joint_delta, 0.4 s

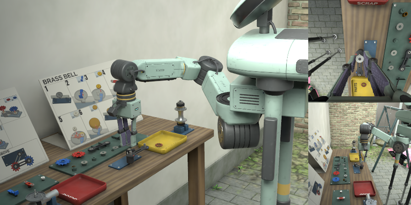R joints 62 105 -70 122 -66 98 -13, 597 19 101, 0 0 -100, 98 -21 0, 21. Torso joints 618. Camera -90 1233 675, 41 -86 -30, -91 -42 -4

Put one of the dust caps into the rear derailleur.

R502486477517476483505494
